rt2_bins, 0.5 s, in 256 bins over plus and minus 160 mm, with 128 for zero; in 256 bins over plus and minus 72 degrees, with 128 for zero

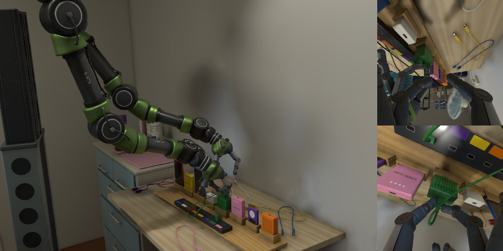R 612 -92 112, 41 18 -89, -69 70 -18, 52, tips 0 -14 147, 12 104 128, -12 8 141. L 661 -29 169, 7 -63 -78, 99 -4 12, 66, tips 0 21 145, 12 -103 128, -12 -22 146. Base. Camera 161 -1550 748, 21 95 -23, 97 -23 -5

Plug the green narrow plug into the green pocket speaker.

0 126 131 119 121 123 122 180 128 128 128 128 128 128 128 128 128 128 128 128 128 128 128 120 128 128 128 128 128 128 128 128 128 128 128 128
